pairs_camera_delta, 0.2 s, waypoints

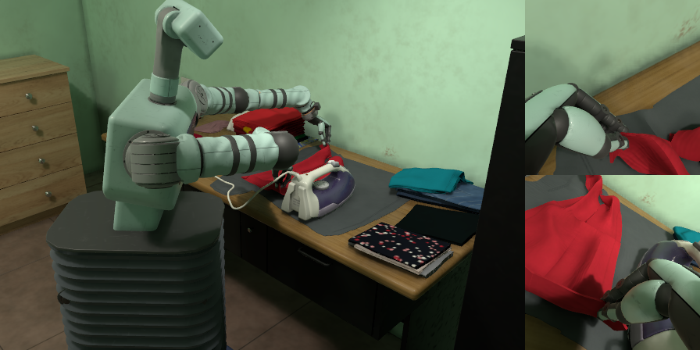R 50 30 1667, -15 82 55, 87 -15 46, 0, tips 12 36 105, 19 44 106, 4 40 105. L 241 -119 1997, 14 99 -8, -73 4 -69, 0, tips 11 -32 105, 19 -42 105, 3 -39 106. Camera 788, -1 -91 -42

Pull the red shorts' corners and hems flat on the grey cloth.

R: position x=+0 y=+0 z=+0 rotation rx=+0.0 ry=+0.1 rz=+0.0 thumb thumb_x=+7 thumb_y=+44 thumb_z=-31 index index_x=-5 index_y=-32 index_z=-20 middle middle_x=+1 middle_y=-12 middle_z=-8 | L: position x=-6 y=+6 z=+10 rotation rx=+6.6 ry=+1.6 rz=+4.2 thumb thumb_x=+8 thumb_y=-42 thumb_z=-29 index index_x=-5 index_y=+29 index_z=-20 middle middle_x=+1 middle_y=+15 middle_z=-10
